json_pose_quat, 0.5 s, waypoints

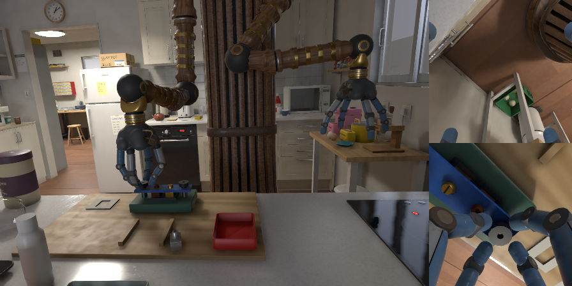R 531 -354 947, 0 0 -100, -9 -100 0, 38, tips 0 -29 179, 29 0 179, 0 29 179, -29 0 178. L 338 381 1044, 0 0 -100, 0 -100 0, 195, tips 0 110 179, 110 0 179, 0 -110 179, -110 0 179. Camera 1289 -91 1231, -97 -4 -22, -3 100 -5
{"right": {"position": [0.531, -0.354, 0.947], "rotation": [0.000, 0.999, -0.043, 0.001], "gripper": 0.038, "thumb": [0.000, -0.029, 0.179], "index": [0.029, 0.000, 0.179], "middle": [0.000, 0.029, 0.179], "ring": [-0.029, 0.000, 0.178]}, "left": {"position": [0.338, 0.381, 1.044], "rotation": [0.001, -1.000, 0.000, 0.001], "gripper": 0.195, "thumb": [0.000, 0.110, 0.179], "index": [0.110, 0.000, 0.179], "middle": [0.000, -0.110, 0.179], "ring": [-0.110, 0.000, 0.179]}}

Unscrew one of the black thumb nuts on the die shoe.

{"right": {"position": [0.530, -0.354, 0.944], "rotation": [0.000, 0.881, -0.473, -0.001], "gripper": 0.027, "thumb": [0.000, -0.023, 0.179], "index": [0.025, 0.000, 0.180], "middle": [0.000, 0.023, 0.179], "ring": [-0.025, 0.000, 0.179]}}
